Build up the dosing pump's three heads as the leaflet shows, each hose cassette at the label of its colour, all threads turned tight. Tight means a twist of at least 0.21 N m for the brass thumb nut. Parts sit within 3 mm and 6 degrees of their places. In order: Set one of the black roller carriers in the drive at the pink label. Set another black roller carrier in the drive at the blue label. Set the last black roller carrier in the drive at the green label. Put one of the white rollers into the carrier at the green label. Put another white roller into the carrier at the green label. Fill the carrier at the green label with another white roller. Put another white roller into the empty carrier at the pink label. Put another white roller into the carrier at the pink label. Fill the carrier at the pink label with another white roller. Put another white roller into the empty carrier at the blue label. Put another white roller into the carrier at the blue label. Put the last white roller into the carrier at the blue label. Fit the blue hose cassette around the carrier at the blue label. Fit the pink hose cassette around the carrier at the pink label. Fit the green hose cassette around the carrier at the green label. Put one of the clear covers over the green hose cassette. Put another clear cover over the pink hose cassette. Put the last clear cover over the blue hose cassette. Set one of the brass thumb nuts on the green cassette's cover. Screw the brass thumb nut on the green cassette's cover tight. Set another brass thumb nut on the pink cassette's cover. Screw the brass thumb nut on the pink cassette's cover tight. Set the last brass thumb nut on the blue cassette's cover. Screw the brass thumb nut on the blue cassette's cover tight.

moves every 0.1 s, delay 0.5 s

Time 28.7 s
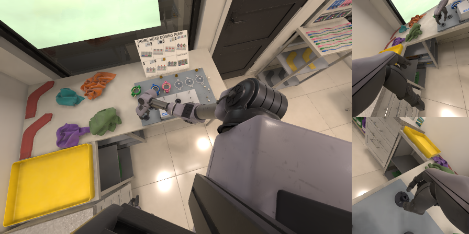C572 R436722325500600500420500441017t515525624i522569626m505543574r489540566l473537559e517645302 L456678187500600500578500437096t515512623i526395624m505394625r484394622l460398603e552638155

Rt501500500i500497499
Rt501505498i500494497m500500499
Rt501510497i499491496m500500497r500500497l500500498
hold
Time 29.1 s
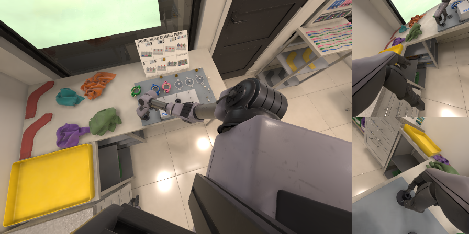C572 R435726325500600500419500441007t515530624i522562626m505543574r489540566l473537559e515645302 L456678187500600500578500437096t515512623i526395624m505394625r484394622l460398603e552638155

Rm500500497r500500497l500500497
Rm500500497r500500497
Rm500500497l500500498
R500498500m500500497r500500497l500500498
